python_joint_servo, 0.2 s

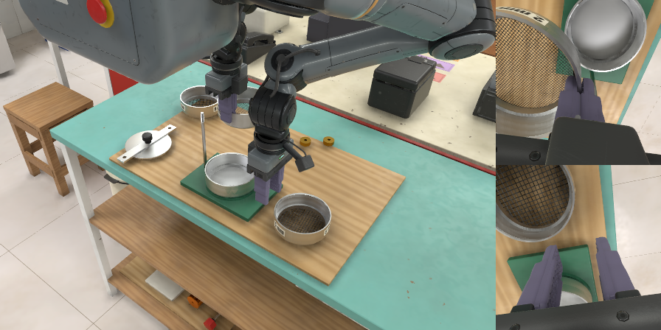R joints 69 28 -128 131 -63 -44 98, 165 -152 132, 0 0 -100, -100 -1 0, 37. L joints 79 13 -113 120 -73 -22 107, 265 39 194, 1 -1 -100, -100 -1 -1, 4. Torso joints 647. Base. Camera -421 -533 791, 61 46 -64, 61 -80 1
right.servo_j([1.206, 0.491, -2.231, 2.288, -1.095, -0.776, 1.704])
right.gripper.move(0.037)
left.servo_j([1.377, 0.220, -1.966, 2.095, -1.274, -0.390, 1.866])
left.gripper.move(0.004)
torso.move(0.647)
base.move(0.000, 0.000, 0.000)

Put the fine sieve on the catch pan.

right.servo_j([1.097, 0.778, -2.175, 2.284, -0.980, -0.847, 1.337])
left.servo_j([1.507, 0.083, -2.015, 2.211, -1.237, -0.321, 2.097])
left.gripper.move(0.000)
